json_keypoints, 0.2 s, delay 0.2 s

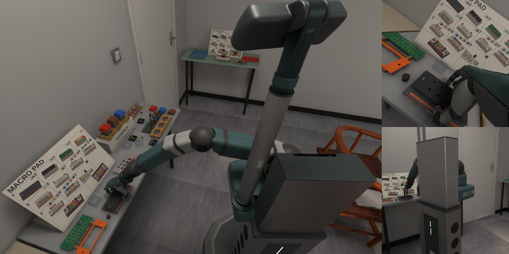R 73 744 776, -16 4 -99, 26 97 0, 39, tips 16 10 116, 15 85 117, 6 43 68. Base. Camera -445 369 1691, 76 1 -65, 2 -100 1
{"arm": {"points": [91.7, 739.7, 894.4, 65.3, 715.5, 776.2, 80.5, 772.7, 775.9], "thumb": [15.5, 9.9, 116.1], "index": [15.1, 85.0, 117.4], "middle": [6.2, 43.2, 67.8]}, "base": [0.0, 0.0, 0.000]}

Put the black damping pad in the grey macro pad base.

{"arm": {"points": [91.7, 740.2, 903.0, 65.2, 715.6, 784.7, 80.6, 773.5, 784.4], "thumb": [15.4, 9.7, 116.1], "index": [15.3, 84.6, 116.9], "middle": [6.2, 43.3, 73.3]}, "base": [-0.1, 0.0, 0.000]}
